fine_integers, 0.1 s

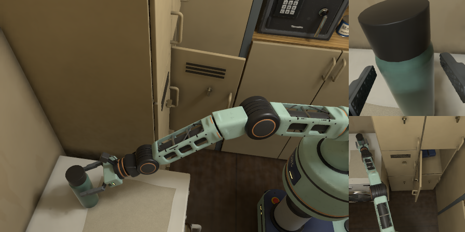R 952 285 1002, 89 32 -33, 34 -94 0, 80. Camera 616 673 1909, 7 -62 -78, -99 -14 3
95203,28526,100189,-23693,-4147,-16880,7999

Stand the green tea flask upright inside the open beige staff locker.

97147,29241,99583,-23669,-4144,-16936,8000
